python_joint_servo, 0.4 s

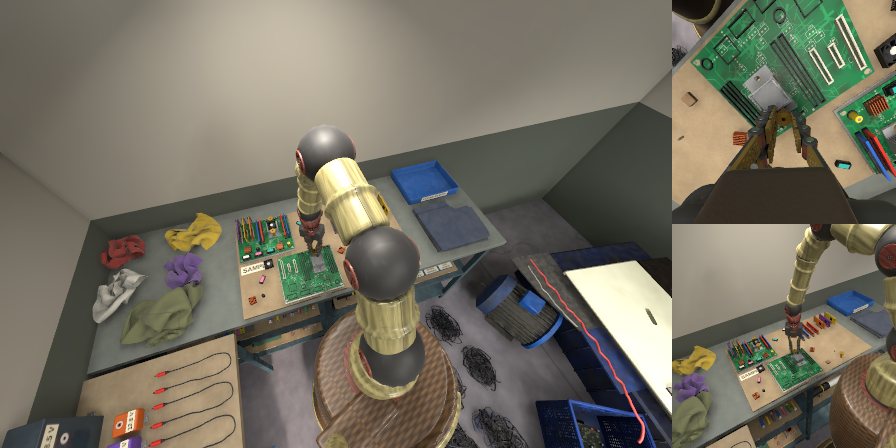R joints 15 26 42 91 -1 21 -139, 526 -132 86, 0 0 -100, 83 56 0, 22. Torso joints 412. Base. Camera 36 144 1044, 46 -37 -81, -63 -78 0
arm.servo_j([0.260, 0.457, 0.735, 1.586, -0.012, 0.360, -2.418])
arm.gripper.move(0.022)
torso.move(0.412)
base.move(0.000, 0.000, 0.000)

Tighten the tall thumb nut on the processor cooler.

arm.servo_j([0.260, 0.457, 0.737, 1.581, -0.006, 0.367, -1.806])
arm.gripper.move(0.000)
